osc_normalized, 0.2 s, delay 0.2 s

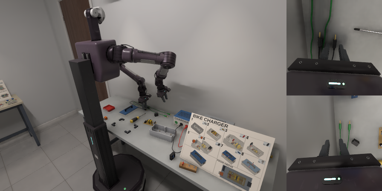R 471 -272 946, 35 -2 -94, -94 0 -35, 29. L 434 -36 807, 0 -6 -100, -100 -3 1, 28. Base. Camera -585 -1036 1586, 65 64 -41, 67 -74 -9

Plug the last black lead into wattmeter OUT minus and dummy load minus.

[0.000, 0.000, 0.000, 0.000, 0.000, 0.000, 0.48, 0.002, -0.004, -0.008, 0.003, 0.008, 0.005, 1.00, 0.000, 0.000, 0.000]
